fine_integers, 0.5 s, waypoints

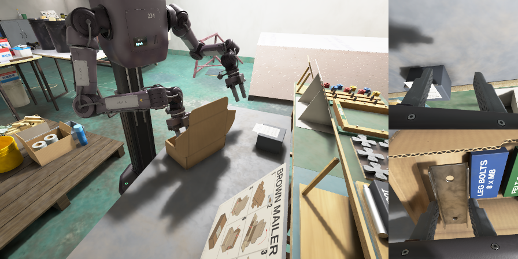R 439 -50 77, 41 -3 -91, 6 100 -1, 40. L 430 360 153, 50 0 -87, 0 100 0, 55. Base. Camera 951 -505 605, -59 58 -56, 70 71 0
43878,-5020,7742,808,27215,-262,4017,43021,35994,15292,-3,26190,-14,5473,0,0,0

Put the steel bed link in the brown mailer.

43947,-5246,2188,729,27225,-150,5520,43010,35981,15308,-3,26189,-19,5473,16,3,1
